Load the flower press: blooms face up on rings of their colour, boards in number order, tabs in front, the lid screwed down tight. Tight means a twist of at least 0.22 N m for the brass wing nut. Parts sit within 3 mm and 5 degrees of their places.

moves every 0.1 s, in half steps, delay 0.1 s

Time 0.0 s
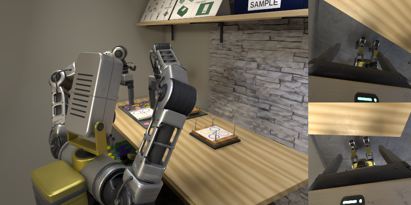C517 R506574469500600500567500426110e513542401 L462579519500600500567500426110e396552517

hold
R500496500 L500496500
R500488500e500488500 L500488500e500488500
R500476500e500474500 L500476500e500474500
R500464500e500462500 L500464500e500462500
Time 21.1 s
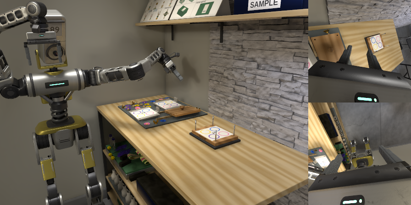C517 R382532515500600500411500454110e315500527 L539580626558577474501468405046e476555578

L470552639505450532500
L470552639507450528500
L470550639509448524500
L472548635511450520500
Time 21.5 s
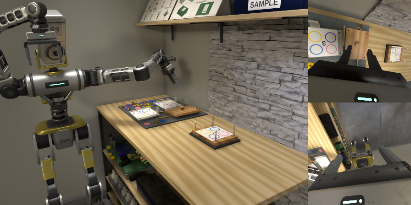C517 R382532515500600500411500454110e315500527 L533592656546589497541476412046e482560592

L475540615511456516500
L482530587508466510500
L490516546506482504500
hold
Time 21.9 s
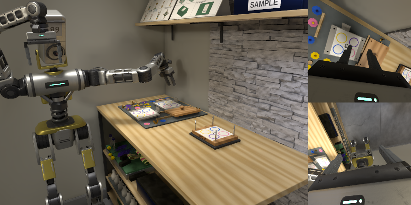C517 R382532516500600500411500454110e315500527 L529598675537592513563485424046e484564602

L500500500
hold
hold
L495508526502490504500
L488518555506478506500
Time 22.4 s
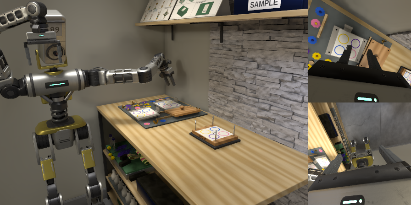C517 R382532515500600500411500454110e315500527 L529598676537592514564486424046e484564603

L485526575508472506500
L481528583510468504500
L480528587512466504500
L482530589512466504500
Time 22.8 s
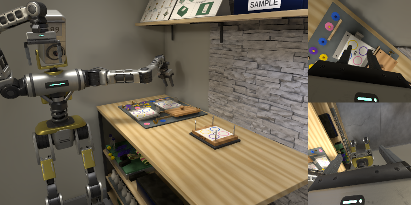C517 R382532516500600500411500454110e315500527 L525604692529592527579493440046e485567612

L484536591514468501500
L484544593514470499500
L488556591514472499500
L494566588512476500500
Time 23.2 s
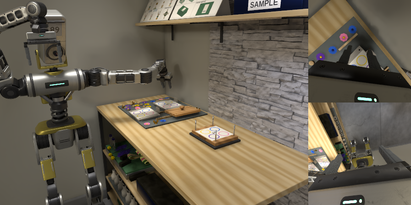C517 R382532515500600500411500454110e315500527 L521613712519589541591499459046e483570624

L501578578508484500500
L507582566504490500500
L510568546
L509546528502500498500
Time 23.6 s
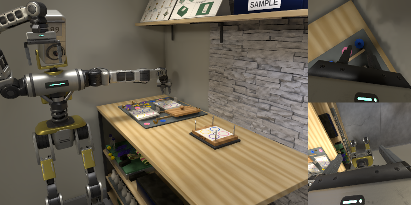C517 R382532516500600500411500454110e315500527 L522629727514587547595501470046e478570641

L506522512
hold
hold
hold
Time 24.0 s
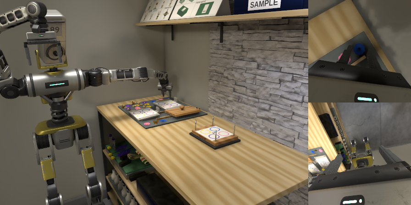C517 R382532515500600500411500454110e315500527 L523633730515587548595500470046e477570644

L502518508
L507530514
L507522514
hold
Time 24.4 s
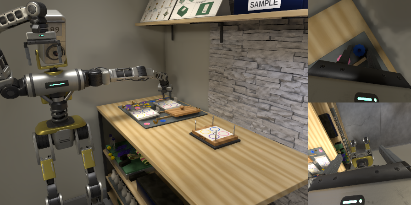C517 R382532516500600500411500454110e315500527 L524637732515587548595500470046e473569651

L500502502
hold
L498500500500500500497
L500500500
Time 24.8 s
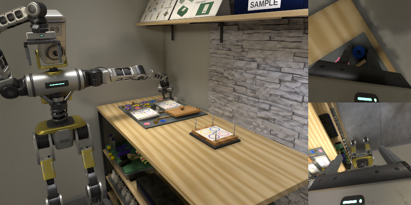C517 R382532516500600500411500454110e315500527 L524638732515587548595500470044e473569651

L500500500500500500497
hold
L500500500500500500497
L500500500
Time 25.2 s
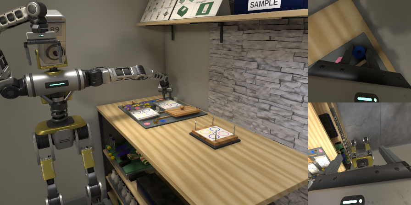C517 R382532516500600500411500454110e315500527 L524638732515587548595500470038e473569651

L500500500500500500497
hold
hold
hold
L496486490500500502500
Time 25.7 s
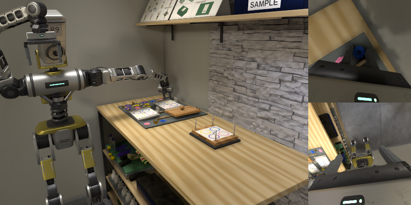C517 R382532515500600500411500454110e315500527 L524638732515587548595500470036e473569651

L491474482
L493466480
L495462480
L493452474
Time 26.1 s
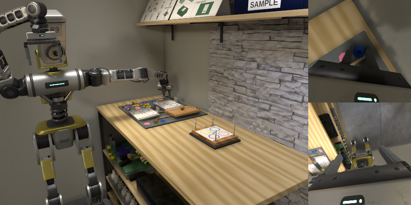C517 R382532515500600500411500454110e315500527 L522631728514587548595501470036e478571640

L493444468
L497458476500500498500
hold
hold
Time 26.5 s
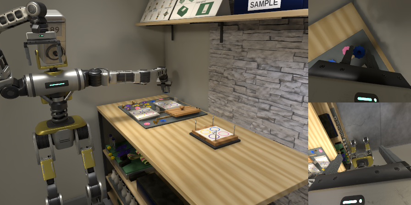C517 R382532515500600500411500454110e315500527 L521622724515586548595500470036e481572632

hold
hold
hold
B504500500
B515500501
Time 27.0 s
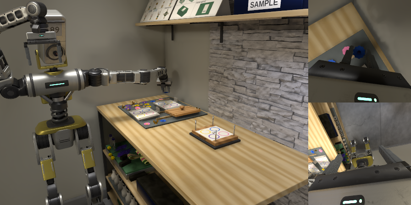C517 R382532515500600499411500454110e315500526 L521623724515587548595500470036e481572632

B530500503
B544500504
B553500505
B555500505
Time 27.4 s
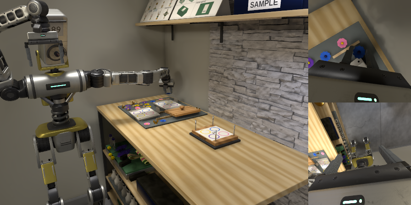C517 R391532501500600499412500453110e323500511 L528623710515587548596500471036e489572619

B549500505
B538500504
B522501502
B510501500
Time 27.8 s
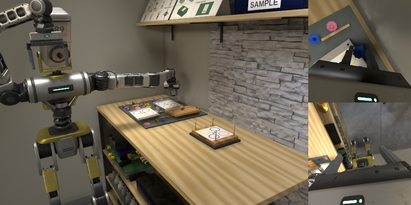C517 R401532485500600500412500452110e332500496 L534623697514586548596500472036e496572605

B512500498
B527499497
B544500496
B554500495
